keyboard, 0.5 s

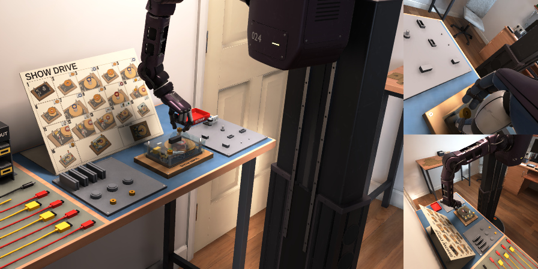R -31 678 1539, 0 100 0, 95 0 -32, 21, tips 13 23 105, 20 56 105, 5 56 105, -8 34 55, -18 33 50. Base. Camera 754, 2 41 91, 100 -6 0

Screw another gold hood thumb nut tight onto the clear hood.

> a1 w1 q63
